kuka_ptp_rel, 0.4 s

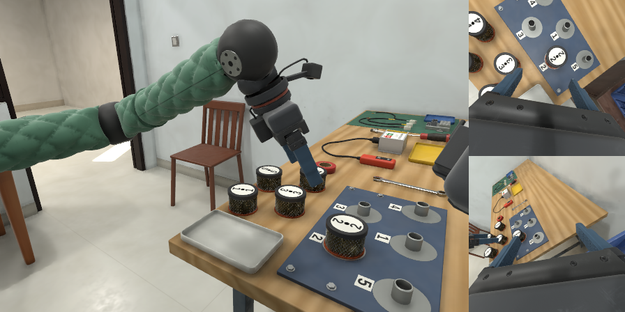R joints 60 121 -40 142 75 -43 -118, 506 -532 245, 87 -5 -49, -17 -97 -19, 110. L joints 88 9 -69 102 71 -93 -131, 699 -242 154, 36 -29 -89, -64 -77 0, 93. Torso joints 474. Camera 290 -478 340, 67 66 -34, 69 -72 -2

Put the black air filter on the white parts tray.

R: PTP_REL {A1 -0.02, A2 -0.01, A3 0.15, A4 0.08, A5 -0.02, A6 -0.13, A7 0.10}
L: PTP_REL {A1 -1.79, A2 -3.54, A3 -2.83, A4 -4.60, A5 -3.33, A6 3.09, A7 -0.78}
